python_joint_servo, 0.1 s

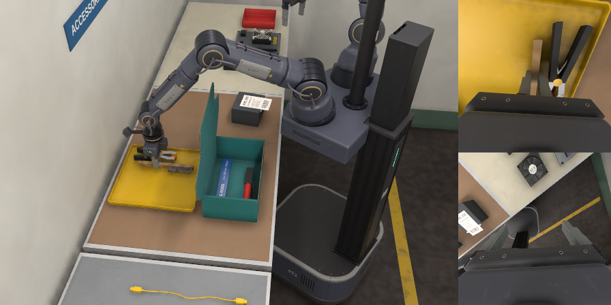R joints -5 11 4 110 -23 64 20, 390 -215 290, 0 0 -100, 0 -100 0, 110. L joints 39 52 -11 73 -7 42 -8, 428 564 19, 0 0 -100, 52 -85 0, 13. Torso joints 588. Base. Camera -561 1369 1199, 47 -58 -67, -78 -63 0
right.servo_j([-0.080, 0.194, 0.065, 1.926, -0.403, 1.109, 0.342])
right.gripper.move(0.110)
left.servo_j([0.681, 0.909, -0.200, 1.269, -0.128, 0.725, -0.147])
left.gripper.move(0.013)
torso.move(0.588)
base.move(0.000, 0.000, 0.000)

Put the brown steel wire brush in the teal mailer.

right.servo_j([-0.080, 0.194, 0.065, 1.927, -0.403, 1.109, 0.342])
left.servo_j([0.666, 0.830, -0.201, 1.296, -0.136, 0.777, -0.165])
left.gripper.move(0.000)
